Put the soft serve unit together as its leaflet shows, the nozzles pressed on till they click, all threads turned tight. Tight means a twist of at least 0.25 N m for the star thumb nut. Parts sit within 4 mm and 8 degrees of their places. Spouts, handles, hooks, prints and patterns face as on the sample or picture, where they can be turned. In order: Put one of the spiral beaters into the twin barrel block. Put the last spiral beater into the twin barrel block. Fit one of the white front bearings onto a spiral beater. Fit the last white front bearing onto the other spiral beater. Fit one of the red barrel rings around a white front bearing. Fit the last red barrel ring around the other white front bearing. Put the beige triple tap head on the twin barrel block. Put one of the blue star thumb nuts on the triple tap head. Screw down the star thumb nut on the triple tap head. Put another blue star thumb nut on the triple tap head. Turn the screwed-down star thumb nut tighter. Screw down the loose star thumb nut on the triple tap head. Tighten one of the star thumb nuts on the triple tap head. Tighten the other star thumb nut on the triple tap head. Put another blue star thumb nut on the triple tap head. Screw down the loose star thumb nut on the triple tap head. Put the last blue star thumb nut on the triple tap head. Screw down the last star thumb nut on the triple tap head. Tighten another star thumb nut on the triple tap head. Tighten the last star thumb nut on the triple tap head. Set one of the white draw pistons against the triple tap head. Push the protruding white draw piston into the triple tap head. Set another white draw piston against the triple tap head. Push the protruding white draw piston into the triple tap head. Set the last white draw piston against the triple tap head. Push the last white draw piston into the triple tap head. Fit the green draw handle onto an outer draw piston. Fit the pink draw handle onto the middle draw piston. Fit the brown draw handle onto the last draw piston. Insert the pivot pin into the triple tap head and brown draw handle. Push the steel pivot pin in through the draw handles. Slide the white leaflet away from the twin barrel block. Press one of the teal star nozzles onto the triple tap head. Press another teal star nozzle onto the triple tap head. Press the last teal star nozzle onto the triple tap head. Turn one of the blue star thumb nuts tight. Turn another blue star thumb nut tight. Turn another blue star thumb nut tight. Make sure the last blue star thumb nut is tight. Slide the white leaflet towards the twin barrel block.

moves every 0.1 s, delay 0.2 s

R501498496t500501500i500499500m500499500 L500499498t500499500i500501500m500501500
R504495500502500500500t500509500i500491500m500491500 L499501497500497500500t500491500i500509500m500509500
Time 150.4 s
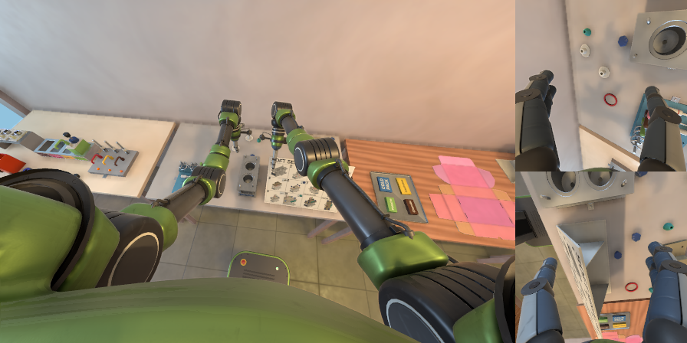C560 R525682384500600500517500598126t500425646i512574647m488574647e542599320 L476682413508588547485548413126t500575645i512426647m488426647e459630317

R509489507504500500500t500512500i500488500m500488500 L495506494500492500500t500488500i500512500m500512500
R517482517507499500500t500511500i500489500m500489500 L489513488500483500500t500489500i500511500m500511500
R526474527510498500500t500511499i500490499m500490499 L481521480499473500500t500489500i500511500m500511500
R537468536514497500500t500503500i500501500m500501500 L474527473499465499500t500489500i500511500m500511500
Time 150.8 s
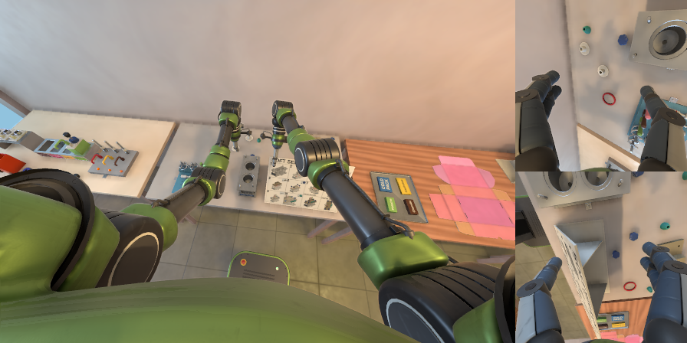C560 R526681386500600502517498598112t500434646i512564647m488564647e542599319 L475683412506588547489547413113t500566646i512436647m488436647e459631316

R547466541516496500500t500510501i500492501m500492501 L469530467498459497500t500489500i500511500m500511500
R558470541517495499500t500507501i500495501m500495501 L465529462497455496500t500489500i500511500m500511500
R568476538517493498500t500508500i500492500m500492500 L463527459496454495500t500489500i500511500m500511500
R576487527515492497500t500500499i500500499m500500499 L462524457496453494500t500489500i500511500m500511500
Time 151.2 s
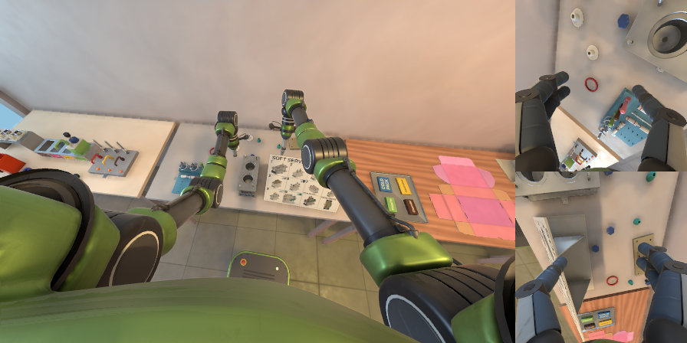C560 R538672398500599516514484598098t500443646i512558647m488558647e547598320 L466692405489589545523546414088t500553646i512448647m488448647e456636310

R581499515512490496500t500505500i500497500m500497500 L461522455495454494500t500489500i500511500m500511500
R582511502509489495500t500519499i500486500m500486500 L460519453495454493500t500489500i500512500m500512500
R582519491505488494500t500498500i500499500m500499500 L459517450495454492500t500488500i500512500m500512500
R580524481502488494500 L457515449496454491500t500488500i500512500m500512500
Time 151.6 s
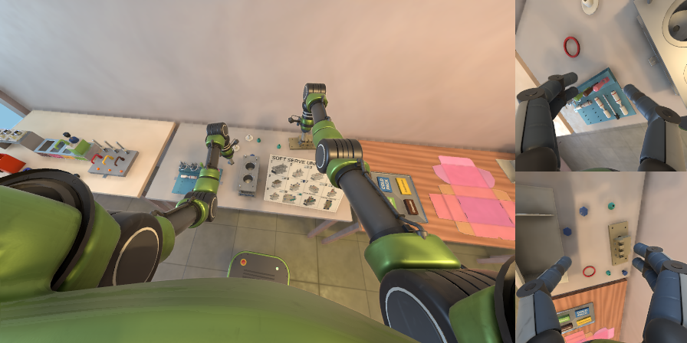C560 R562668408500595531504469595087t500449646i512553647m488553647e558599320 L453700391475592531566539436063t500541646i512460647m488460647e451643299

R578526475499488494500i500507499m500507499 L457513447497454491500t500487500i500513500m500513500
R576526469498488494500i500504499m500504499 L456511446497454491500t500494499i500505499m500505499
R575526465496488495500 L456510445498454491500t500483494i500513496m500513496
R573525460495488495500 L456510445498453491500t500495499i500504499m500504499
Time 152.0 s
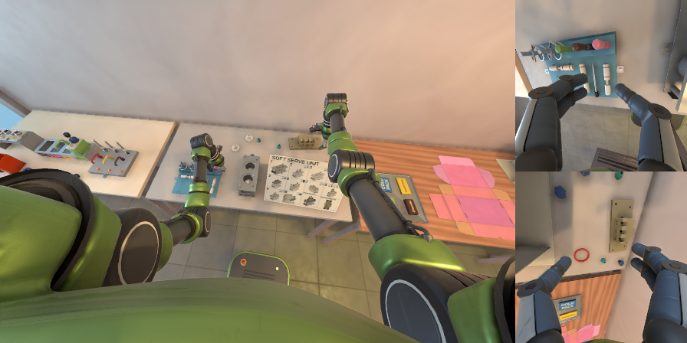C560 R587676403501594534490467594088t500446646i512552647m488552647e569607316 L439705375473595513592530476035t500526646i512474647m488474647e446649287

R571523456495488496500 L456510444499453492500t500486495i500511497m500511497
R568521451494489496500 L455509444500454492500t500505503i500497502m500497502
R565520445494490496500 L455509444501454493500i500497502m500497502
R559518440494491497500 L455509444502454493500
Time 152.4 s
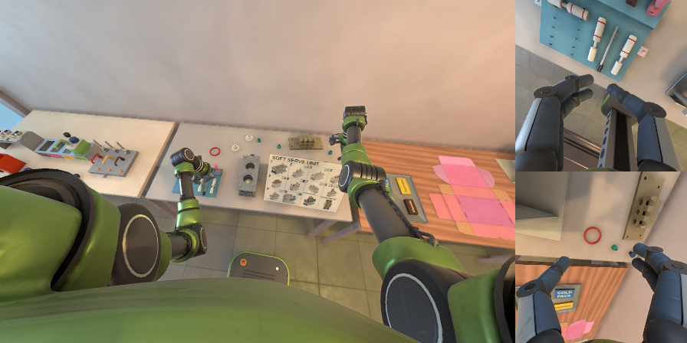C560 R610684391501596529475472593090t500446646i512553647m488553647e579614309 L425709358480598498595520525015t500515642i512483645m488483645e443653272

R554518435494492497500 L456509443503454494500
R548518431494493498500 L456509443504454495500
R542519427494495498500 L456510443504454496500
R536519424494496498500 L456510444504453497500
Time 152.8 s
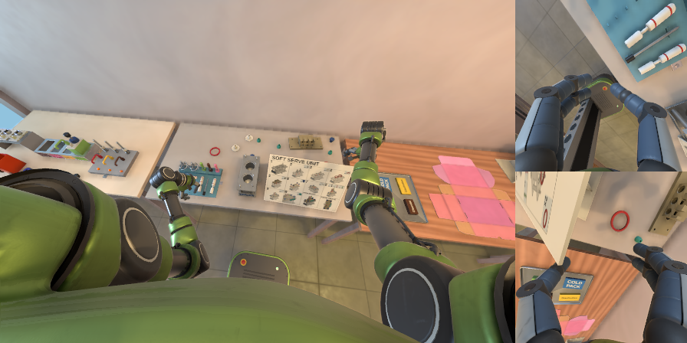C560 R629690372501597523465479591090t500445646i512553647m488553647e585624298 L411712340491599493571512569026t500522646i512479647m488479647e446655258

R531519422494497498500 L456510445505453497500
R527519420493498499500 L457510446505455498500
R523519419493499500500 L459510447505457500500
R520518418493501500500 L465508455504463501500
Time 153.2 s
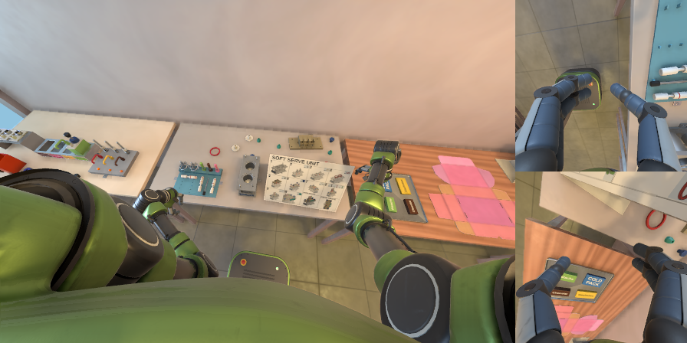C560 R641697348502599517460485591090t500445646i512553647m488553647e586636284 L397715323499600495528505596027t500522646i512479647m488479647e453655249

R517517417493502500500 L474507465502472501500
R516514419492503501500 L483504477501482501500
R514511423492504501500
R512507435492504501500
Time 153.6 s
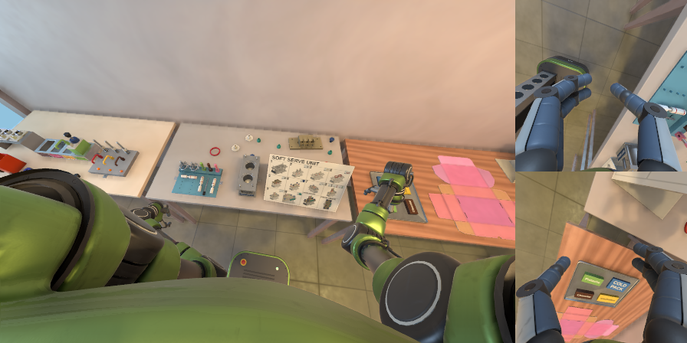C560 R648703322502600510461492592090t500445646i512553647m488553647e584644269 L386717310501600500488500599027t500522646i512479647m488479647e460654247

R509504450494504501500
R506501468496503501500
hold
L499500499
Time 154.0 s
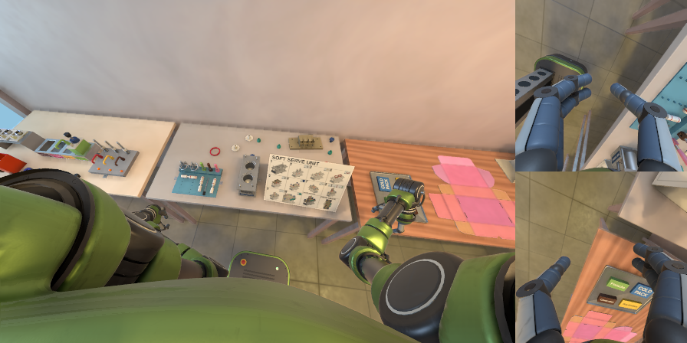C559 R651705302500600502465498594090t500445646i512553647m488553647e582648259 L385718308500600500483500599027t500522646i512479647m488479647e461654247

hold
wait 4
R499498498 L499499499
hold
hold
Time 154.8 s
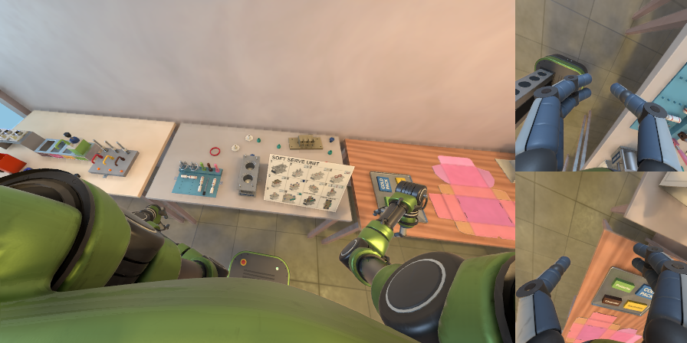C560 R652705299500600501466499594090t500445646i512553647m488553647e581649258 L384718308500600500483500599027t500522646i512479647m488479647e461654247

L499500499
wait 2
R500499499 L499499499
R500494499e501494501 L499494499e500494500
R500485499e501486501 L499486499e500486500
R500478499e500478501 L499479499e500478500
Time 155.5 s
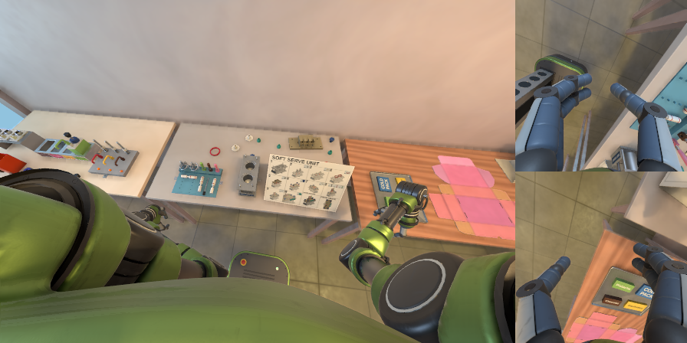C560 R652705299500600501466499594090t500445646i512553647m488553647e581649258 L384718308500600500483500599027t500522646i512479647m488479647e461654247

R499476499e500476501 L499477499e500476500
R499481499e500480501 L500481499e500480500
L500489499
hold
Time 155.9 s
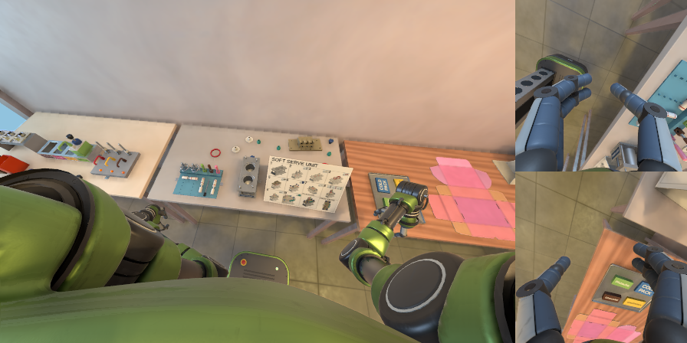C560 R652705299500600501466499594090t500445646i512553647m488553647e581649258 L384718308500600500483500599027t500522646i512479647m488479647e461654247

hold
hold
B501500500
B506500500
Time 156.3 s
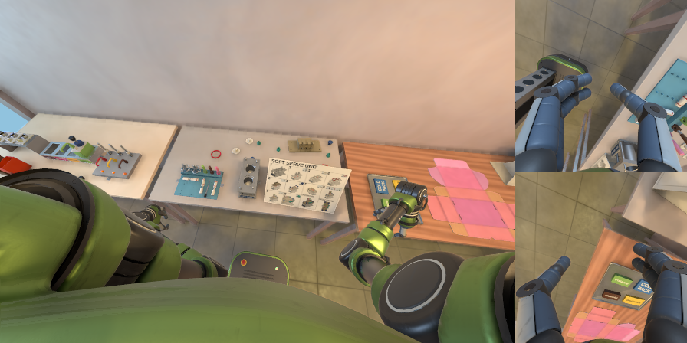C560 R652705299500600501466499594090t500445646i512553647m488553647e581649258 L384718308500600500483500599027t500522646i512479647m488479647e461654247

B514499501
B523499501
B530498502
R501501504499500500500 B537498502
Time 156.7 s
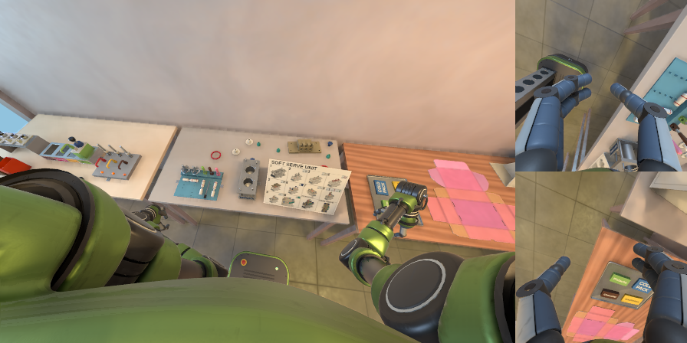C559 R652705300500600501466499594090t500445646i512553647m488553647e582649259 L385718309500600500483500599027t500522646i512479647m488479647e462654248

R500501503 B543497503
B549497503
B553497503
B556497503
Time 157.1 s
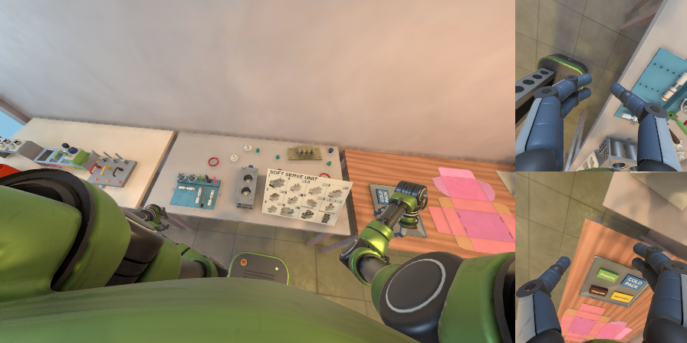C559 R652705299500600500466500594090t500445646i512553647m488553647e581649256 L384718308500600500483500599027t500522646i512479647m488479647e461654245

B558497503
B561497503
B562497504
B561497504
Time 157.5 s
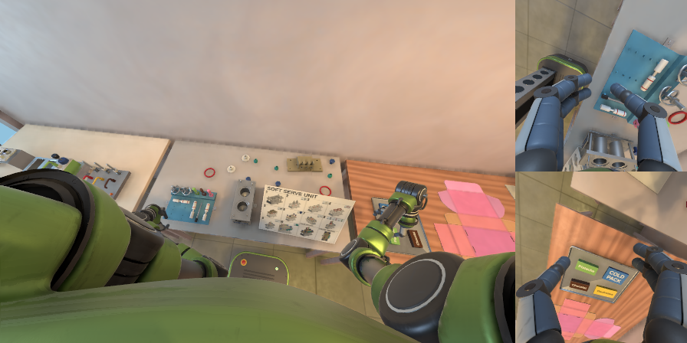C559 R652705299500600500466500594090t500445646i512553647m488553647e581649255 L384718308500600500483500599027t500522646i512479647m488479647e461654244

B559497503
B556497503
B552497503
B548497503
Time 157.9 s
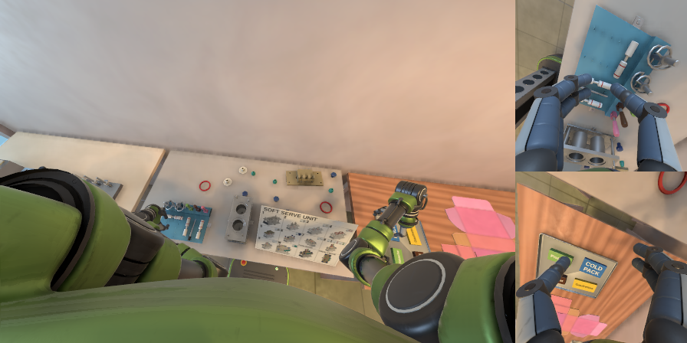C560 R652705298500600500466500594090t500445646i512553647m488553647e581649254 L384718307500600500483500599027t500522646i512479647m488479647e461654243

B543498502
B537498502
B530498502
B522499502
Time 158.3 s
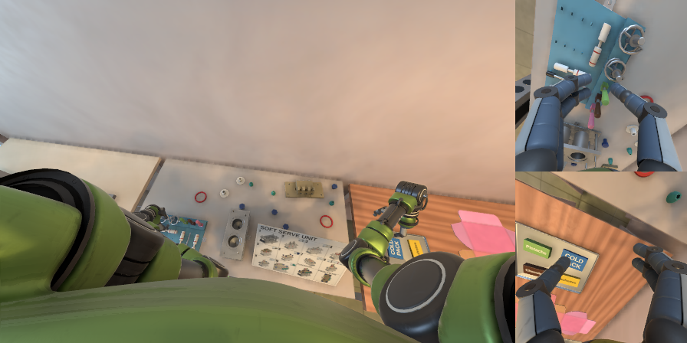C560 R651705298500600500466500594090t500445646i512553647m488553647e580649255 L384718307500600500483500599027t500522646i512479647m488479647e461654244

B514499501
B506500500
hold
L499500498
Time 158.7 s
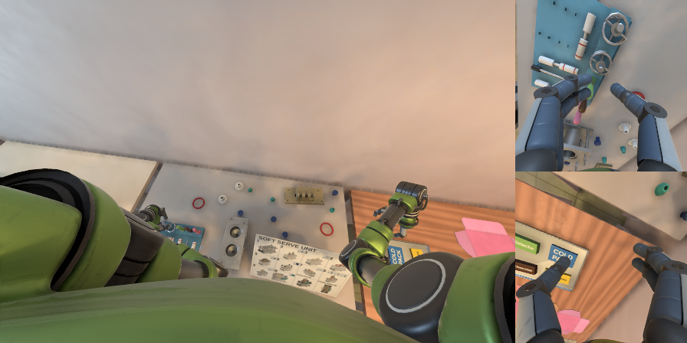C560 R651705298500600500466500594090t500445646i512553647m488553647e581649256 L384718306500600500483500599027t500522646i512479647m488479647e461653245

hold
hold
hold
hold
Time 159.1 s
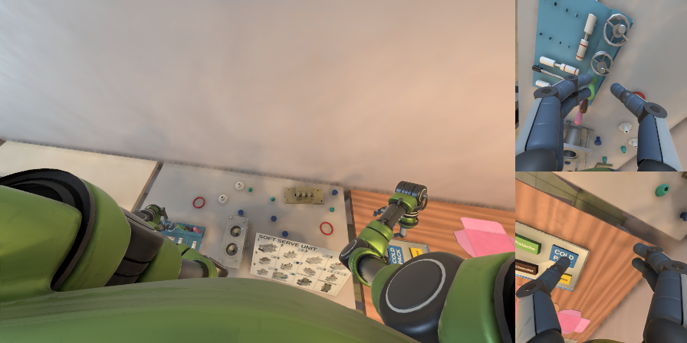C559 R652705299500600500466500594090t500445646i512553647m488553647e581649259 L384718308500600500483500599027t500522646i512479647m488479647e462654248

hold
hold
hold
hold
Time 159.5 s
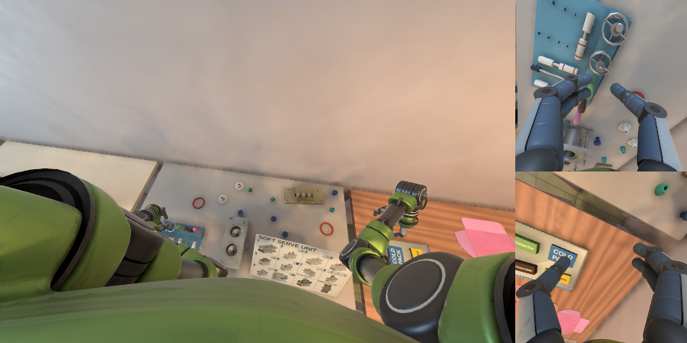C560 R652705299500600500466500594090t500445646i512553647m488553647e581649257 L384718308500600500483500599027t500522646i512479647m488479647e461654247

hold
hold
L497505498500499500500
L495509497
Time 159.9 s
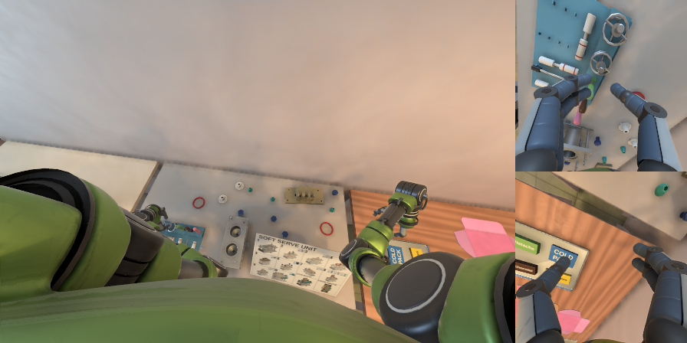C559 R652705299500600500466500594090t500445646i512553647m488553647e581649258 L384718308500600500483500599027t500522646i512479647m488479647e461654247

L495513496
L496513497500499500500
L497510498
L498507498
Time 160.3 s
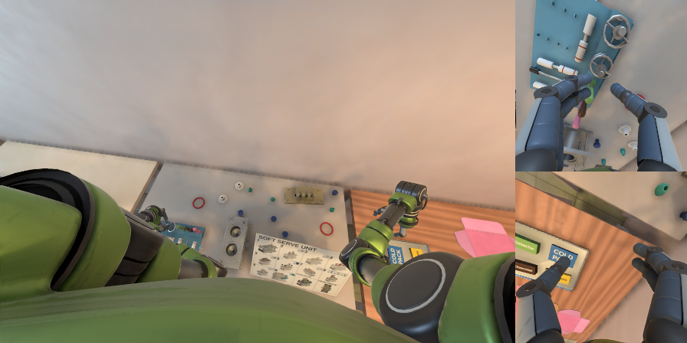C560 R652705299500600500466500594090t500445646i512553647m488553647e581649258 L383721307500600500482500598027t500522646i512479647m488479647e461654248

hold
hold
hold
hold
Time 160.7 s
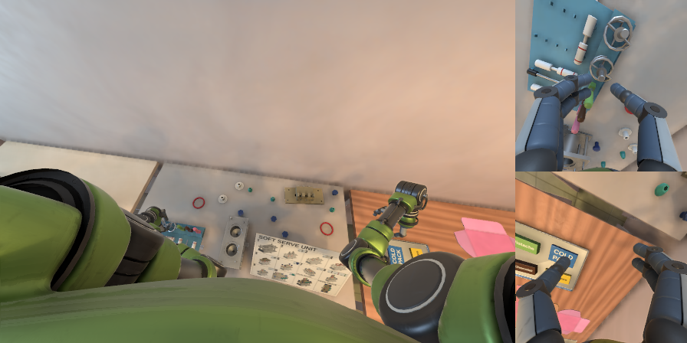C560 R652705299500600500466500594090t500445646i512553647m488553647e581649258 L383723307500600500482500598027t500522646i512479647m488479647e460654248

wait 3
L500504499
L500509499501501500500
L499515499
L499518499
L499518499
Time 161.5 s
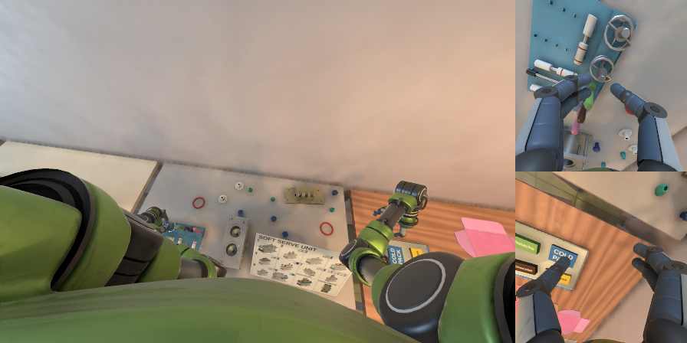C560 R652705299500600500466500594090t500445646i512553647m488553647e581649258 L383724307500600500482500598027t500522646i512479647m488479647e460654248

L500516498
hold
L500505499
hold
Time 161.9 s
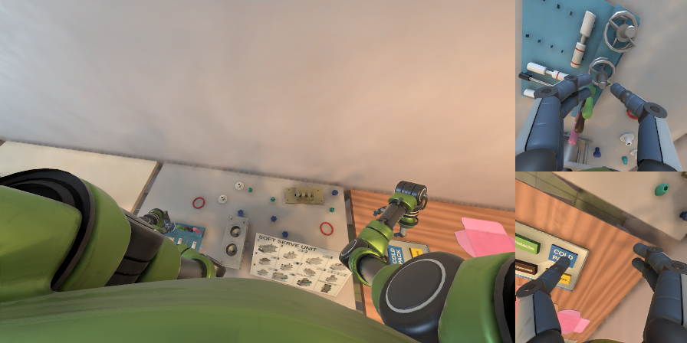C560 R652705299500600500466500594090t500445646i512553647m488553647e581649258 L383730307500600500483500598027t500522646i512479647m488479647e459654249

Lt500495500i500505500m500505500
Lt500494500
L499500499i500506500m500506500
Lt500494500i500506500m500506500
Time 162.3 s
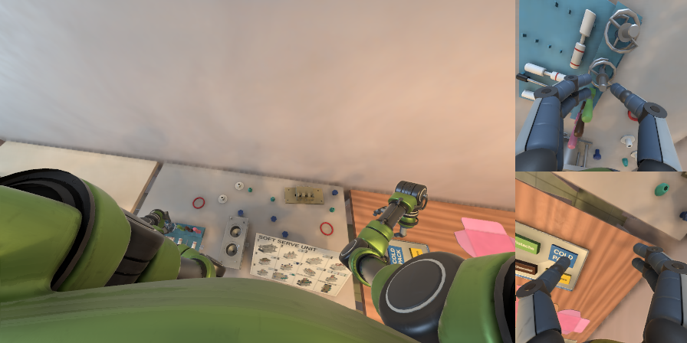C560 R652705299500600500466500594090t500445646i512553647m488553647e581649258 L383731307500600500483500598026t500522646i512479647m488479647e459654249

Lt500494500i500506500m500506500
Lt500494500i500506500m500506500
Lt500494500i500506500m500506500
Lt500494500i500506500m500506500
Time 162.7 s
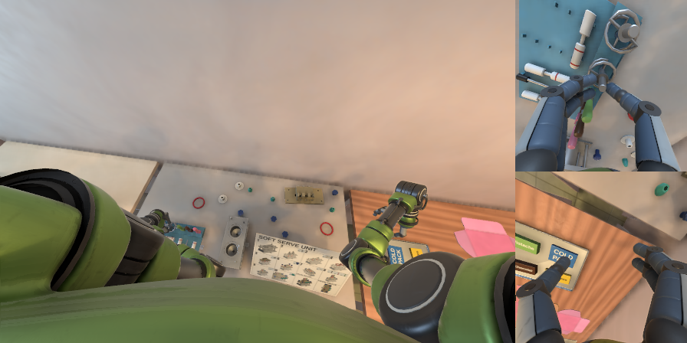C560 R652705299500600500466500594090t500445646i512553647m488553647e581649258 L383731307500600500483500598011t500514646i512486647m488486647e459654249

Lt500500499i500501499m500506499
Lt500497498i500504498m500502499
Lt500494497i500507497m500502498
Lt500491497m500503498
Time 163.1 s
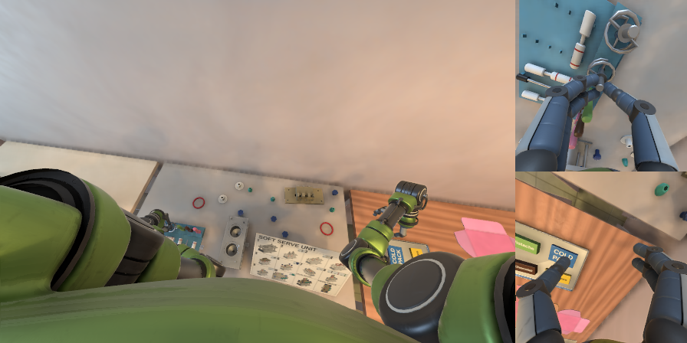C560 R652705299500600500466500594090t500445646i512553647m488553647e581649258 L383731307500600500483500598003t500510647i512489648m488493647e459654249

Lt500492497i500508497
Lt500494498
hold
hold
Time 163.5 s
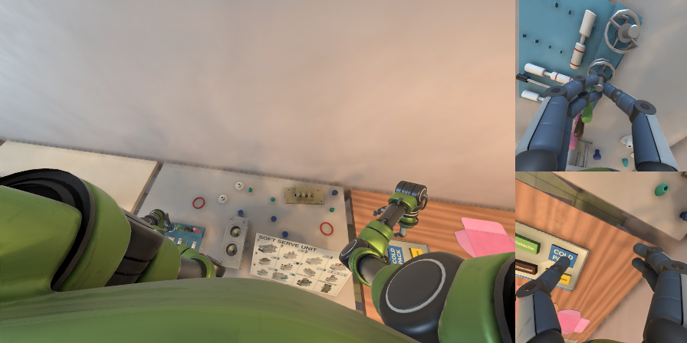C560 R652705299500600500466500594090t500445646i512553647m488553647e581649258 L383731306500600500483500598000t500509645i512488647m488496645e459654249

L499492499t500497499i500507498m500498501
L499483499500501500500t500498499i500506498
L500468499499504501500
L502455499498509502500
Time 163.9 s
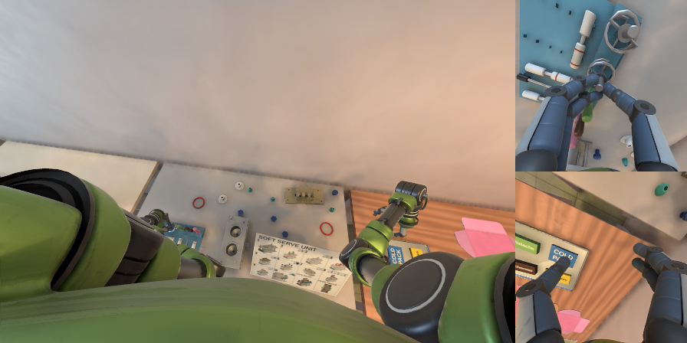C560 R652705299500600500466500594090t500445646i512553647m488553647e581649258 L383730307500600500483499598000t500509646i512488648m488496645e459654249

L505441500497517502500
L509433501496525502500t500496498i500507497
L518436503495533501500t500495498
L527445505493538500500i500508497m500501499
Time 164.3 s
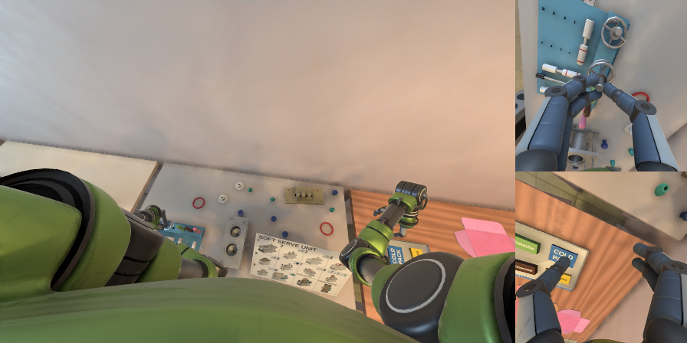C560 R652705299500600500466500594090t500445646i512553647m488553647e581649258 L384716307498600499494501600001t500510646i512488648m488495646e461654248

L539458508492541498500t500494498
L549468511491542497500i500508497m500502499
L561477513491542496500m500501500
L570483513491541495500
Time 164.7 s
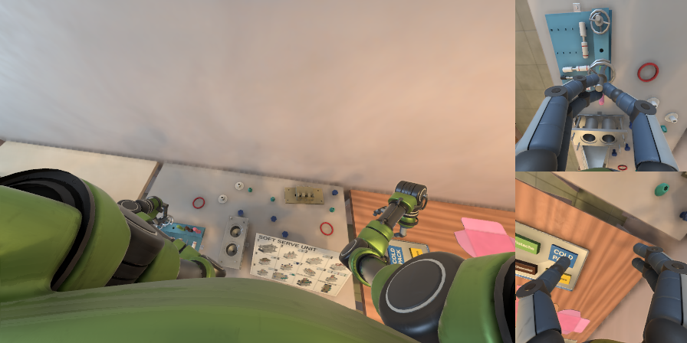C560 R652705299500600500466500594090t500445646i512553647m488553647e581649258 L393698309495600493534508594000t500509645i512489647m488496645e460654247

L577489511492539495500
L581493507493536495500
L583497502494532496500
L584501497495529497500
